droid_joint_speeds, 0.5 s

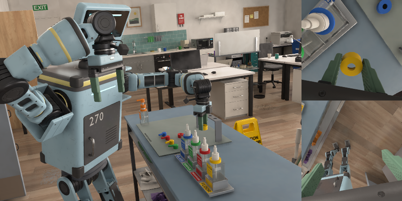R joints 146 50 -96 101 -55 111 -124, 362 -269 1334, 0 0 -100, 0 -100 0, 110. L joints 93 59 -84 103 -94 91 37, 451 328 1016, -1 0 -100, 14 99 0, 37. Torso joints 505. Base. Camera 886 -922 1515, -49 84 -25, 87 48 -9

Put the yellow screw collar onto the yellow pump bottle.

[0.00, 0.00, 0.00, 0.00, 0.00, 0.00, 0.00, 0.00, 0.15, -0.67, 0.01, -0.50, 0.04, 0.11, 1.57, 1.00, 0.000, 0.000, 0.000, 0.000]
